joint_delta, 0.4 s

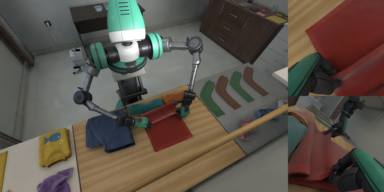R joints 49 40 -54 95 96 -45 -50, 504 -12 831, 9 38 -92, 23 89 39, 0, tips 19 39 124, 23 57 128, 5 53 126, -12 47 121, -28 49 110. L joints -54 136 36 95 111 -49 39, 490 236 834, -52 -10 -85, -85 0 53, 0, tips 14 -40 125, 21 -51 126, 3 -48 126, -12 -47 122, -28 -49 109. Torso joints 229. Base. Camera 894 -192 1738, -57 22 -80, 35 94 1

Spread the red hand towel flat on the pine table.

R503498502494502494496499t501533482i496474488m500489494r500500500l500500500 L499499501495502498495500t505464481i498521490m502512494 B500500500
